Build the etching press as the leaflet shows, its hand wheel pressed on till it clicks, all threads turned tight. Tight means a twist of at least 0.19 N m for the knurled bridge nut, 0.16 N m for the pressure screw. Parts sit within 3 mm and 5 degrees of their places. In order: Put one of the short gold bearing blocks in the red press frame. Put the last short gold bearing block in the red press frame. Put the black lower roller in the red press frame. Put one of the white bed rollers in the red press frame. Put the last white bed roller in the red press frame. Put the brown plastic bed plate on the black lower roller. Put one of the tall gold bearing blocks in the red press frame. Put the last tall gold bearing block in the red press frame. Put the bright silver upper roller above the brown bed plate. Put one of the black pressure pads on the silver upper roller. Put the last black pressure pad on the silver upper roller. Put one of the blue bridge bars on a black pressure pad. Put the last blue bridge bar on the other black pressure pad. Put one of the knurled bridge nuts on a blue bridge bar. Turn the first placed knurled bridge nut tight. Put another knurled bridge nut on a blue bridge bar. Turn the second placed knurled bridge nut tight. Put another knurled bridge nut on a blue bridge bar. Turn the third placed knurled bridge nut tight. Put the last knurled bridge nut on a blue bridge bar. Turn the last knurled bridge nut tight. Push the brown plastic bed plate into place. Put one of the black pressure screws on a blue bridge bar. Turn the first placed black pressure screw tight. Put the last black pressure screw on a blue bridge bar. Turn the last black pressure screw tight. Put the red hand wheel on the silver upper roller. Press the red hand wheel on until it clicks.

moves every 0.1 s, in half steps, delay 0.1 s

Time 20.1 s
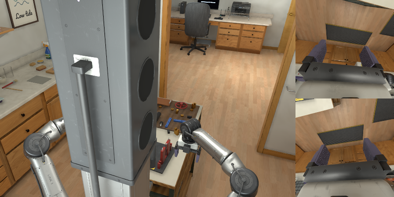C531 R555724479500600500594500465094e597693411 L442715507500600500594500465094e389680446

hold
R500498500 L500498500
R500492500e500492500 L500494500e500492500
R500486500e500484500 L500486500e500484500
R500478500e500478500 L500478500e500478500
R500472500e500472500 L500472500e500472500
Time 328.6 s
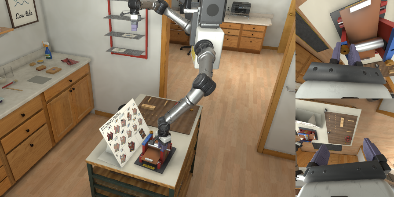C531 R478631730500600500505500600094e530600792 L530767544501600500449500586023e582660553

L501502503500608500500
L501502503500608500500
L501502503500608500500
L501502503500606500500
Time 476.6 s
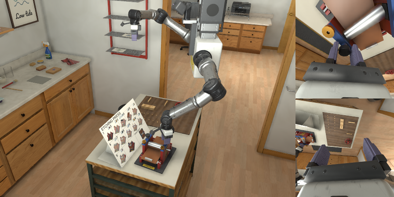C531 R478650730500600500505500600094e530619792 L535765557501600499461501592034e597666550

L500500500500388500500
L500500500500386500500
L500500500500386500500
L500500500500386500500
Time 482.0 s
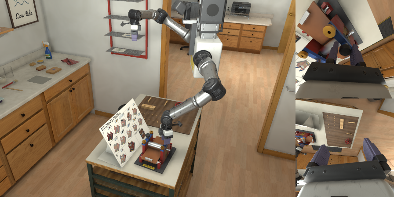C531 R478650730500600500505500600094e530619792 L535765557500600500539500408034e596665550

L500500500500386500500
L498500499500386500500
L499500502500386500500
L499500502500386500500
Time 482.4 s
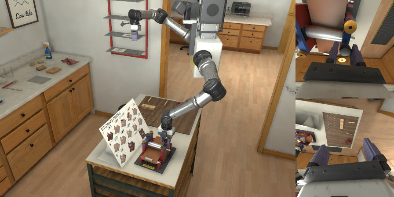C531 R478650730500600500505500600094e530619792 L535765557500600500595500468034e597666550

L500500500500386500500
L500500500500386500500
L500500500500386500500
L500500500502386501500
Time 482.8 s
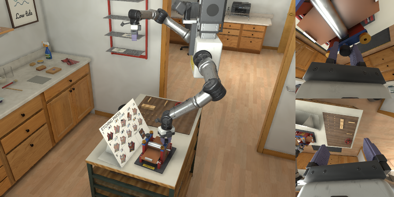C531 R478650730500600500505500600094e530619792 L535765557500600500588500548034e597666550

L500500500502386501500
L501500498501388498500
L500500500501388498500
L500500500500386500500
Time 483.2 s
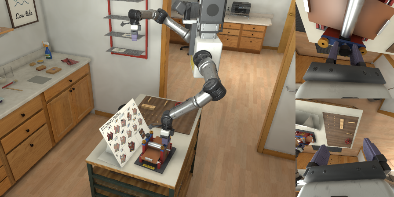C531 R478650730500600500505500600094e530619792 L535765557500600500523500597034e597666550

L500500500500386500500
L500500500500386500500
Re500500500 L500500500500386500500e504506499
L500500500500386500500
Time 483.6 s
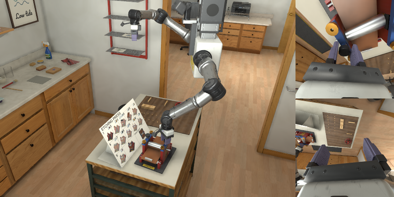C531 R478650730500600500505500600094e530619792 L535765557500600500443500582034e596665550

L500500500502386501500
L500500500502386501500
L500500500500386500500
L500500500500386500500
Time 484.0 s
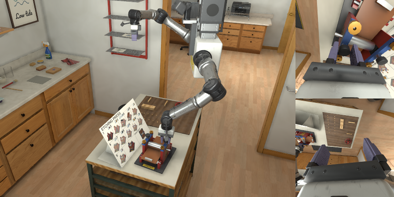C531 R478650730500600500505500600094e530619792 L535765557500600500401500513034e597666550

L500500500500386500500
L500500500500394500500
L500500500500432500500
L500500500500474500500
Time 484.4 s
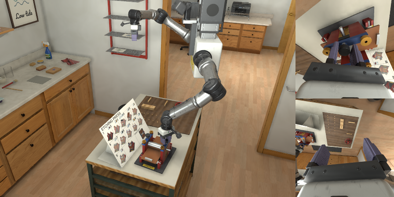C531 R478650730500600500505500600094e530619792 L535765557500600500422500437034e597666550

hold
L500500500500500500466
hold
hold
hold
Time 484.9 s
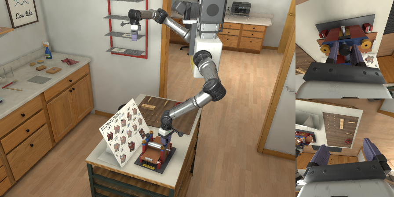C531 R478650730500600500505500600094e530619792 L535765557500600500430500428034e597666550

hold
hold
L498500499500508500500
L498500499500544500500
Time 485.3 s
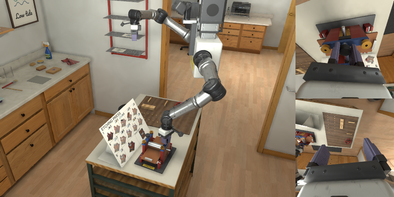C531 R479650730500600500505500600094e530619792 L535765557501600500430500429028e597666550

L498500499500584500500
L498500499500604500500
L498500499499608502500
L498500499499608502500
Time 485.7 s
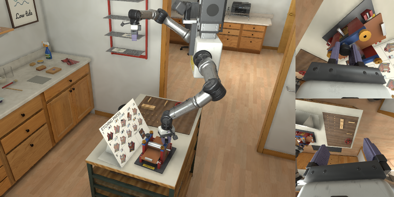C531 R479650730500600500505500600094e530619792 L535765557501600500402501480028e597666550

L498500499500610500500
L496500499499610502500
Re500500500 L496500499499608502500e504506499
L496500499499608502500
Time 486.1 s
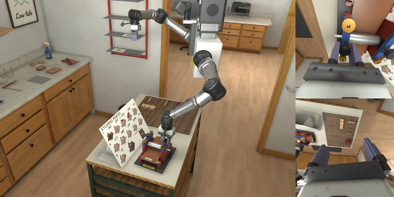C531 R479650730500600500505500600094e530619792 L536765557500600500417500556028e597665550

L496500499499608502500
L496500499499610502500
L496500501499610502500
L496500501499608502500
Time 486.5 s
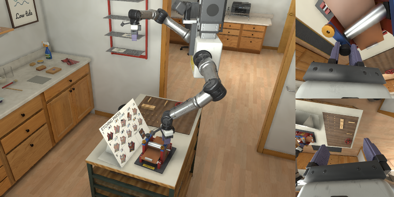C531 R479650730500600500505500600094e530619792 L536765557500600500481500598028e597666550

L496500501499608502500
L496500501499610502500
L496500501499610502500
L495500502499610502500
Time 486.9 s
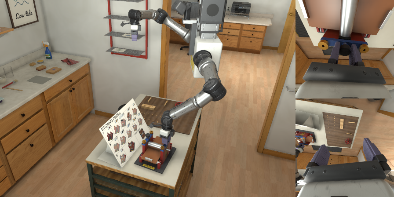C531 R479650730500600500505500600094e530619792 L536765556501600500556500583028e597666550

L495500502499610502500
L497500503500608500500
L497500503500608500500
L497500503501610503500
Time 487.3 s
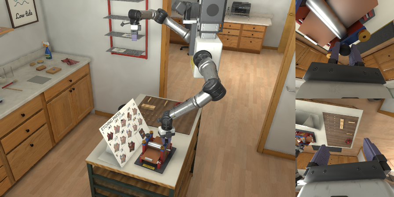C531 R479650730500600500505500600094e530619792 L536765556501600500598499520028e597666550

L497500503502612501500
L497500501500612500500
L498500499499604502500
L497500501499568502500
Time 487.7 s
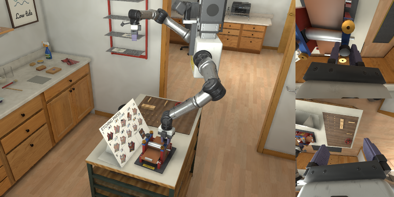C531 R479650730500600500505500600094e530619792 L535765556501600500583499445029e596665550

hold
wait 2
L497500501500504500511
hold
hold
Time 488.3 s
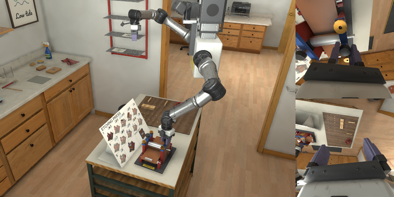C531 R479650730500600500505500600094e530619792 L535765557501600500571500430028e596665550

hold
hold
L502500501500500500500
hold
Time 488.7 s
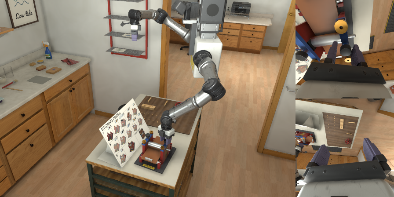C531 R478650731500600500505500600094e530619792 L535765557500600500570500429039e596665550

hold
L501500498
hold
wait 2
L499480502
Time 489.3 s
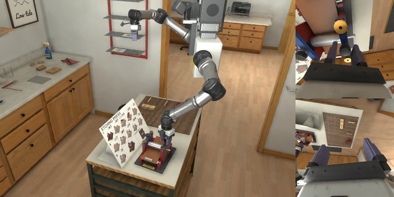C531 R478650730500600500505500600094e530619792 L535765557500600500570500429039e596665550

L502462511500500500485
L510460544500502500500
L519472579500506500500
L523492602500506500500
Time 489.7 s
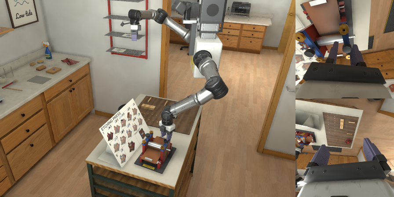C531 R478650730500600500505500600094e530619792 L536758563500600500570500428031e599663550

L526508607500506500500
L525516609502506501500
L526518611503506499500
L527518609501506498500
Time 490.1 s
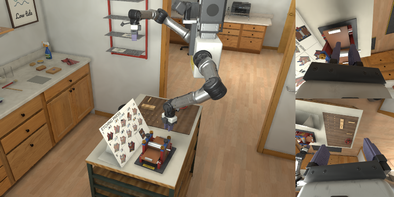C531 R478650730500600500505500600094e530619792 L542760585500600500566500425024e597664550

L527518609500506500500
L527516609502506501500
L525516609502506501500
L523518608500506500500
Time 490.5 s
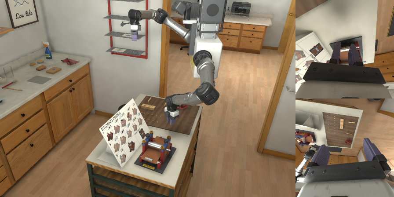C531 R478650730500600500505500600094e530619792 L547763609500600500563500422024e588673551

L524518611501506498500e426574529
L526518611501506498500
L525516609500506500500
L527518609500506500500
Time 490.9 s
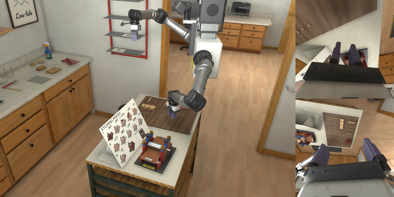C531 R478650730500600500505500600094e530619792 L552767632500600500559500419024e574689557

L526516607500506500500
L525516609500506500500
L527518609500506500500
L527518609501506498500
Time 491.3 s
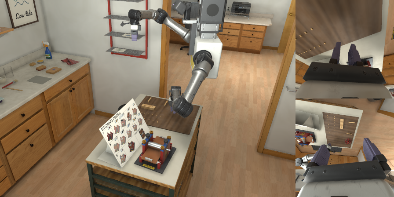C531 R478650730500600500505500600094e530619792 L558771655500600500556500417024e559709572

L525518609501506498500e451578608
L525518609502506501500
L525516609502506501500
L527516607500506500500
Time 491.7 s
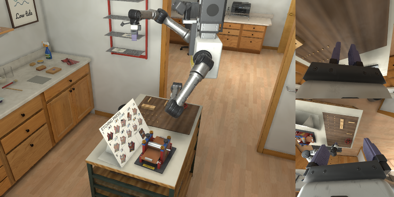C531 R478650730500600500505500600094e530619792 L563775678500600500552500415024e549727595

L525516609500506500500
L525516609500506500500
L525516609500506500500
L525516609500506500500
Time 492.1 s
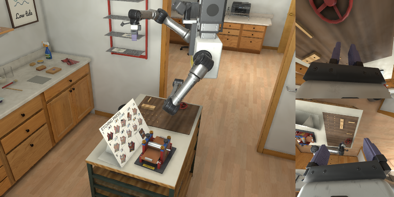C531 R478650730500600500505500600094e530619792 L568778701500600500548500412024e546738620

L526518607502506501500
L524522604502506501500
L524526598500506500500
L517530570500504500500
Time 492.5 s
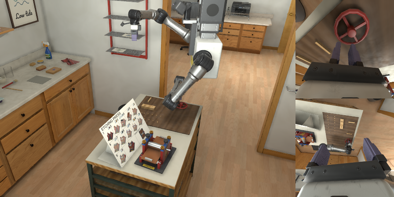C531 R478650730500600500505500600094e530619792 L573783724500600500544500410024e548743644

L509530539
L502520513502502501500
L501508504
hold
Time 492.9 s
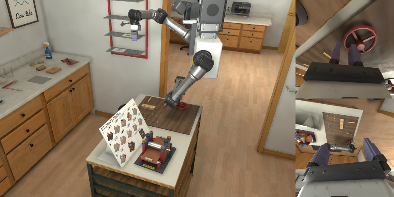C531 R478650730500600500505500600094e530619792 L575788732500600500542500409024e551745654

hold
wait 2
L500512500
L500524500498502499500
L500530500
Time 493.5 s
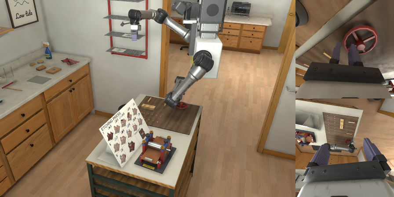C531 R478650730500600500505500600094e530619792 L575789732500600500542500409024e551745654

L500530500
L500532500
L500532500
L500530500
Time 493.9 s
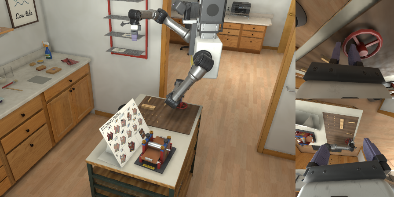C531 R478650730500600500505500600094e530619792 L575796732500600499542499409024e553746654

L500526500
L500516500
hold
hold
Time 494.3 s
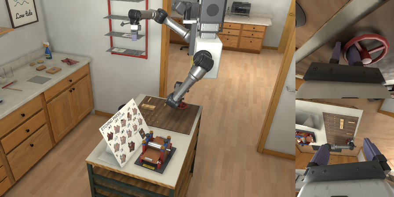C531 R478650730500600500505500600094e530619792 L575801732500600499542499409024e554746654

L500498500500500500497
L498500499500500500496
L498500499
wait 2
L500500500500500500497
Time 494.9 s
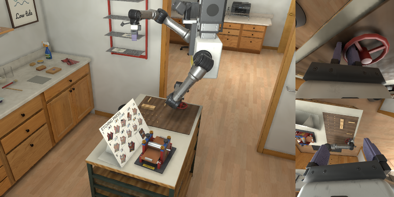C531 R478650730500600500505500600094e530619792 L575801732500600500542499409020e554746654

hold
L500500500500500500497
hold
L500500500500500500497
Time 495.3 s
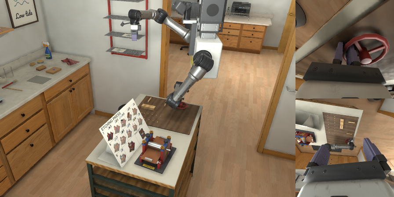C531 R478650730500600500505500600094e530619792 L575801732500600499542499409015e554746654

hold
hold
L500498500
L503484497
L505466491
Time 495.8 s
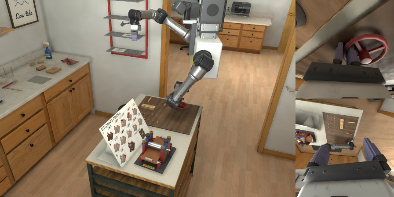C531 R478650730500600500505500600094e530619792 L575800732500600499542499409014e554746654

L508450484
L509442476
L513444469
L516450461
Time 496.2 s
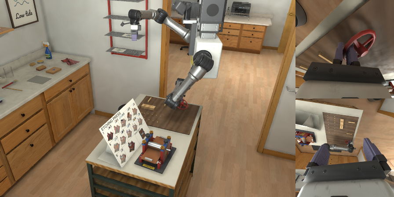C531 R478650730500600500505500600094e530619792 L577790728500600500541500409014e552745651

L521458452
L523466447
L527478442498500499497
L528488440498500499496
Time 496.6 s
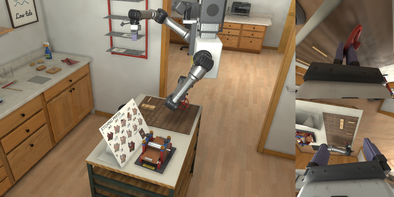C531 R478650730500600500505500600094e530619792 L581781718500600500542500409012e551745644

L525494447
L519496460
L510500478
hold
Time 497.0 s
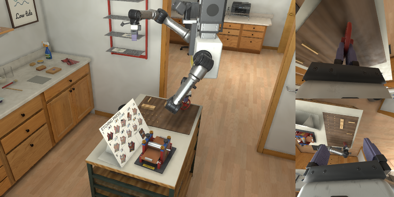C531 R478650730500600500505500600094e530619792 L586779708500600499541499409010e552745636

L500500500
hold
L500498500500500500495
L497480497500500500495
L490462492500498500495
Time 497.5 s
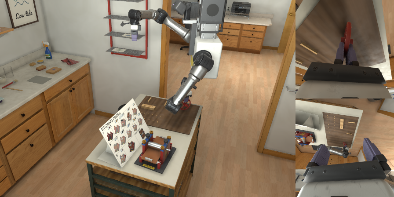C531 R478650730500600500505500600094e530619792 L586779708500600499541499409010e552745635

L463452472500496500500e463472474
L438454448500492500500e425438450
L420462433500490500500e416420427
L415470429500490500500e443424410
